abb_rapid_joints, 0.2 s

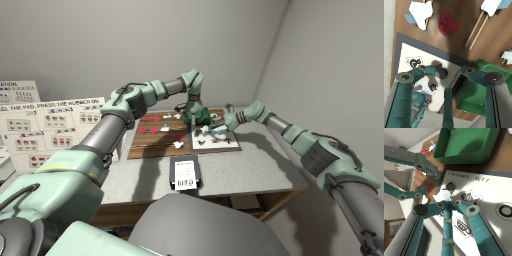R joints 77 13 -83 53 -74 68 -88, 629 66 68, -2 79 -61, 3 -61 -79, 0, tips 0 -7 145, 4 3 145, -6 3 145. L joints 90 21 -89 60 -127 110 77, 634 169 81, 0 0 -100, 28 96 0, 55, tips 0 36 147, 31 -18 147, -31 -18 147. Torso joints 297. Base. Camera 108 23 538, 71 21 -67, 28 -96 0
T_ROB_R: MoveAbsJ [76.8,13.5,-82.5,52.9,-73.7,67.7,-88.4], vmax, fine, tool0;
T_ROB_R: g_MoveTo 0.0;
T_ROB_R: Set_thumb [0.0,-7.2,145.4];
T_ROB_R: Set_index [4.3,3.2,145.1];
T_ROB_R: Set_middle [-6.0,3.3,145.5];
T_ROB_L: MoveAbsJ [89.5,21.1,-88.9,60.1,-126.8,109.9,77.5], vmax, fine, tool0;
T_ROB_L: g_MoveTo 55.4;
T_ROB_L: Set_thumb [0.0,35.7,146.6];
T_ROB_L: Set_index [31.1,-17.9,146.8];
T_ROB_L: Set_middle [-30.7,-17.7,146.5];
Set_torso [296.8];
Set_base [0.0,0.0,0.0];

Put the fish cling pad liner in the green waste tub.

T_ROB_R: MoveAbsJ [79.7,14.0,-83.8,58.4,-77.7,55.7,-65.5], vmax, fine, tool0;
T_ROB_R: g_MoveTo 24.4;
T_ROB_R: Set_thumb [0.0,14.2,131.0];
T_ROB_R: Set_index [-20.1,-12.0,123.1];
T_ROB_R: Set_middle [20.3,-11.8,123.1];
T_ROB_L: MoveAbsJ [90.3,26.1,-90.0,59.6,-125.3,109.3,69.3], vmax, fine, tool0;
T_ROB_L: g_MoveTo 56.1;
T_ROB_L: Set_thumb [0.0,36.0,146.6];
T_ROB_L: Set_index [31.5,-18.3,146.8];
T_ROB_L: Set_middle [-31.3,-17.8,146.4];
Set_base [0.0,0.1,0.0];
